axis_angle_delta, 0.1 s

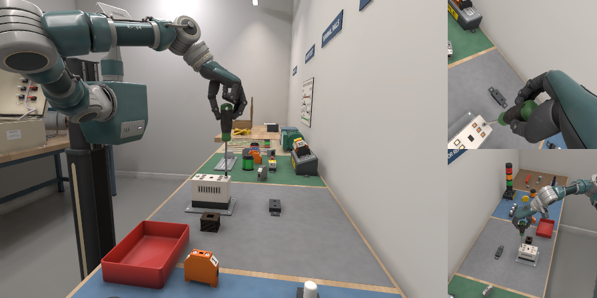R 514 -122 265, 5 -2 -100, 90 43 3, 24, tips 14 26 125, 23 63 124, 7 66 125, -10 43 56, -22 42 51. Base. Camera 713 -770 302, -30 94 -19, 95 30 0

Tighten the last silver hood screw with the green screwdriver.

position: 0.0 0.1 -0.2; rotation: -0.02 0.01 -1.00 27.0; gripper: 0.8; thumb: 0.2 2.5 -0.8; index: -0.1 -0.9 -0.3; middle: -0.1 -1.4 -0.5; ring: 0.0 -0.1 0.0; little: 0.0 0.0 0.0
base: 0.0 0.0 0.0
